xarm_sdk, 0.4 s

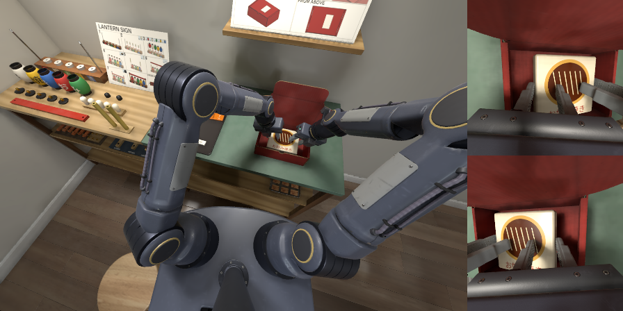R 485 -234 67, 31 27 -91, -12 -94 -32, 38. L 506 -132 68, 17 -37 -91, -28 -91 31, 38. Base. Head 5 60. Camera 40 5 671, 50 4 -87, 9 -100 0
right.set_servo_cartesian([485.5, -234.5, 67.4, -160.8, -15.0, -12.4])
right.set_gripper_position(293)
left.set_servo_cartesian([506.3, -131.8, 67.8, 161.1, -14.8, -11.9])
left.set_gripper_position(292)
base.move(0.0, 0.0, 0.0)
head.move(4.9, 59.9)

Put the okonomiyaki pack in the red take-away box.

right.set_servo_cartesian([494.1, -231.3, 34.7, -160.0, -15.1, -12.4])
right.set_gripper_position(280)
left.set_servo_cartesian([513.3, -139.6, 35.8, 160.1, -15.0, -12.1])
left.set_gripper_position(279)
base.move(0.1, 0.0, 0.0)
